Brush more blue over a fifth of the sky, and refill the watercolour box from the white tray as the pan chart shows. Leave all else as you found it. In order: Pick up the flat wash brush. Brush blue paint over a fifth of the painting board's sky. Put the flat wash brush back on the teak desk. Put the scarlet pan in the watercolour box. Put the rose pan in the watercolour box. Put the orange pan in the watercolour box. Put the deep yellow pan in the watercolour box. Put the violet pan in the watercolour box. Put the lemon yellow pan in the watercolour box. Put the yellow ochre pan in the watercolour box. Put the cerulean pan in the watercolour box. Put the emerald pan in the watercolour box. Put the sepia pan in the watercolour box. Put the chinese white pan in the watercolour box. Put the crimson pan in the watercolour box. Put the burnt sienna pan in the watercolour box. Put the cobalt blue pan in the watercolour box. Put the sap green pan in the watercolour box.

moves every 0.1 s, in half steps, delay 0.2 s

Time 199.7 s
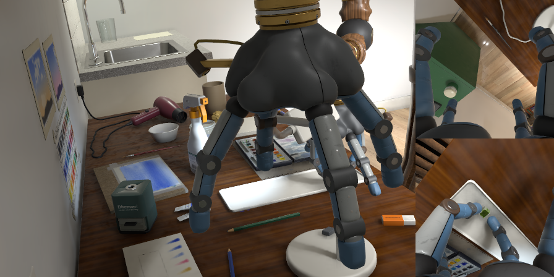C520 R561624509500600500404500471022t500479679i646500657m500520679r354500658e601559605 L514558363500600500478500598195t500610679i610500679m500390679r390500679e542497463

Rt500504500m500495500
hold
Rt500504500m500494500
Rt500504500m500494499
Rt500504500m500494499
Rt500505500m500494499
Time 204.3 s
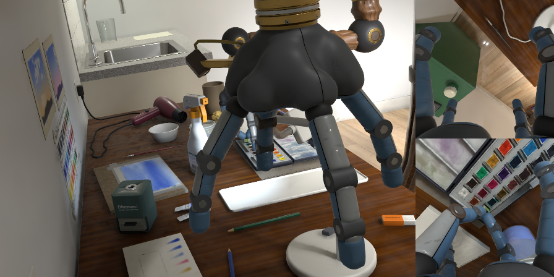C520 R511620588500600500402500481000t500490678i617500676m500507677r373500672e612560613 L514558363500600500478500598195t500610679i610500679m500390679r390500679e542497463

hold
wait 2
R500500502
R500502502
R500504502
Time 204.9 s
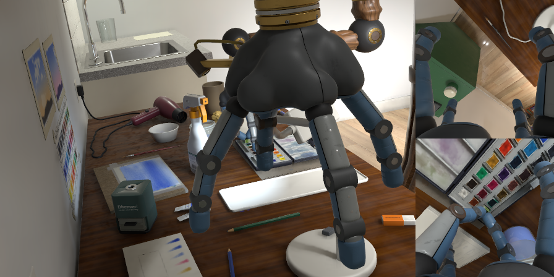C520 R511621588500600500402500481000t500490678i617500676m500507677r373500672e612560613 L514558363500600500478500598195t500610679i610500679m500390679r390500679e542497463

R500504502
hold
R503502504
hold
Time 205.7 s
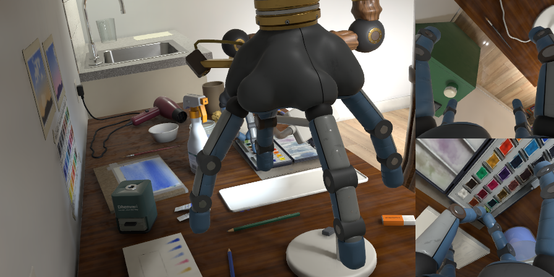C520 R511621588500600500402500481000t500490677i617500676m500507677r373500672e612560613 L514558363500600500478500598195t500610679i610500679m500390679r390500679e542497463

R501502504
hold
hold
hold
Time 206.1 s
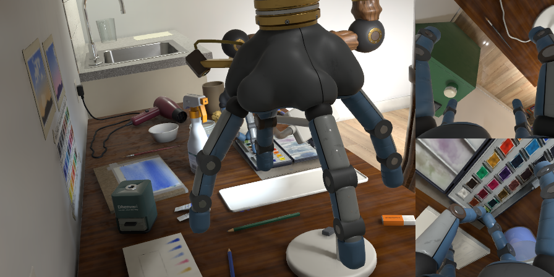C520 R511622589500600500402500481000t500490677i617500676m500507677r373500672e612560613 L514558363500600500478500598195t500610679i610500679m500390679r390500679e542497463

Rt500507495i502500499m500489492r496500497
Rt500492499i513500493m500506498r490500493
Rt500481501i522500487m500526502r483500487
Rt500477502i521500487m500531503
Rt500478502i515500489m500528504r491500492
Ri510500492r495500495
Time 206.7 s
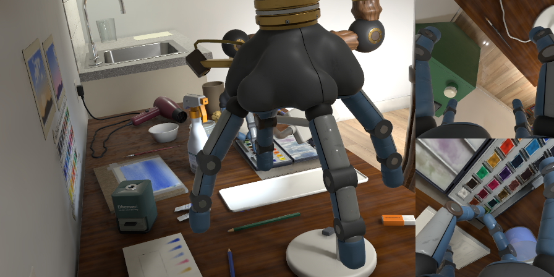C520 R511622589500600500402500481010t500482677i628500671m500512675r365500667e612560613 L514558363500600500478500598195t500610679i610500679m500390679r390500679e542497463

hold
Ri504500497
R504490501
R511472502
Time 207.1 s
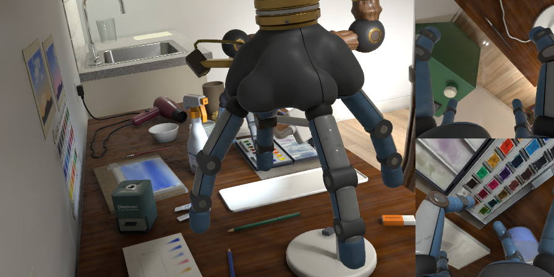C520 R511622589500600500402500481059t500461679i644500659m500539679r355500658e612560613 L514558363500600500478500598195t500610679i610500679m500390679r390500679e542497463

R518456509
R526444520
R533444539
R536450559
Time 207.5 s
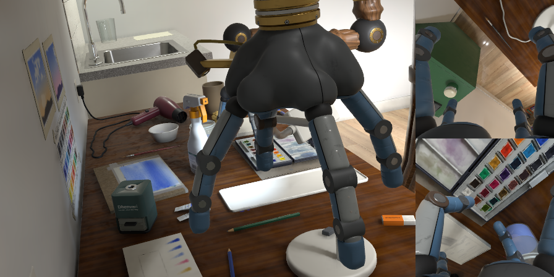C520 R512616589499600500402499481060t500460679i646500657m500540679r354500657e614560613 L514558363500600500478500598195t500610679i610500679m500390679r390500679e542497463

R536456573
R536460581
R536462583
R536462581
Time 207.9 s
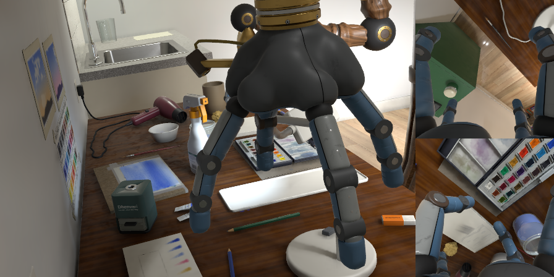C520 R520604601499600500402499481060t500460679i646500657m500540679r354500657e621560613 L514558363500600500478500598195t500610679i610500679m500390679r390500679e542497463

R528472562
R516486534
R507494515
R504498510
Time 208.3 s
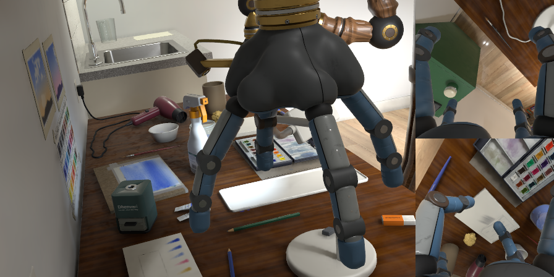C520 R527597617499600499402499481060t500460679i646500657m500540679r354500657e626559613 L514558363500600500478500598195t500610679i610500679m500390679r390500679e542497463

R504498510
R504496510
R506496509e495500493
R505498507e494500491
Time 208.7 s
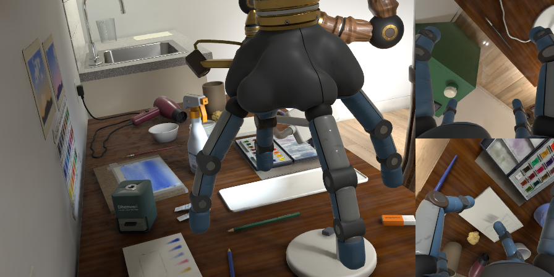C520 R527596619500600500402500481060t500460679i646500657m500540679r354500657e626559613 L514558363500600500478500598195t500610679i610500679m500390679r390500679e542497463

R505498507e495500495
R503496508e495500497
R504496510
R506498509e496500490
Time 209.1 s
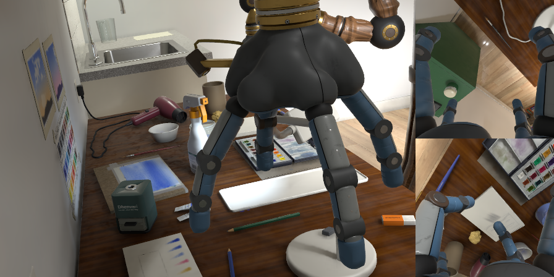C520 R528595621500600500402500481060t500460679i646500657m500540679r354500657e627559611 L514558363500600500478500598195t500610679i610500679m500390679r390500679e542497463

R510500509e496500474
R510498511e494498464
R508496509e490496461
R503496508e485496460
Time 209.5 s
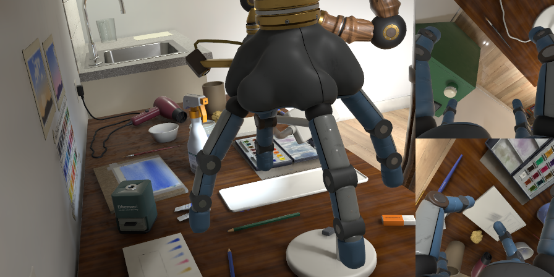C520 R529595622500600500402500481060t500460679i646500657m500540679r354500657e627559608 L514558363500600500478500598195t500610679i610500679m500390679r390500679e542497463

R499494508e479496461
R503492516e479496461
R508492525e481494461
R509494521e488496474
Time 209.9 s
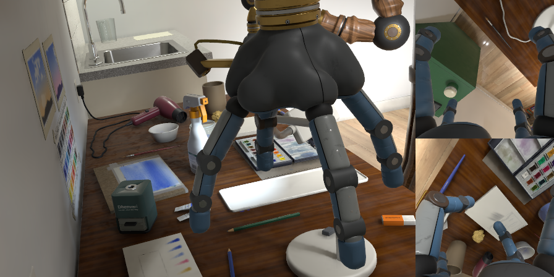C520 R530594624500600500402500481060t500460679i646500657m500540679r354500657e625558599 L514558363500600500478500598195t500610679i610500679m500390679r390500679e542497463

Re494500491
hold
hold
hold
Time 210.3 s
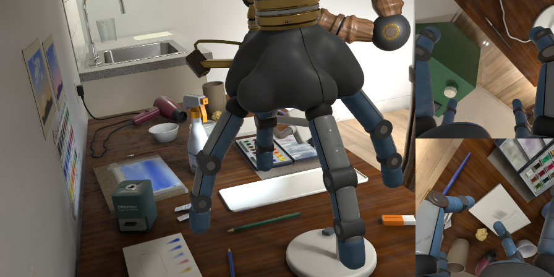C520 R531592627500600500402500481060t500460679i646500657m500540679r354500657e623557592 L514558363500600500478500598195t500610679i610500679m500390679r390500679e542497463

hold
hold
hold
hold
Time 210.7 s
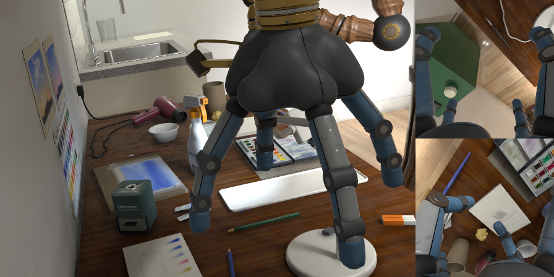C520 R531592627500600500402500481060t500460679i646500657m500540679r354500657e623557592 L514558363500600500478500598195t500610679i610500679m500390679r390500679e542497463

hold
hold
hold
hold
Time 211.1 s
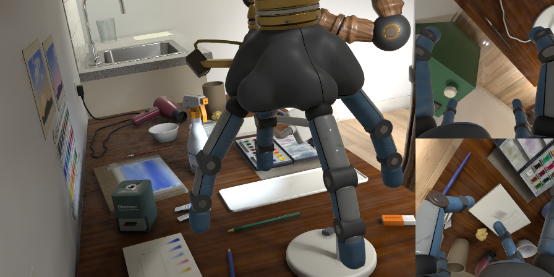C520 R531592627500600500402500481060t500460679i646500657m500540679r354500657e623557592 L514558363500600500478500598195t500610679i610500679m500390679r390500679e542497463

done
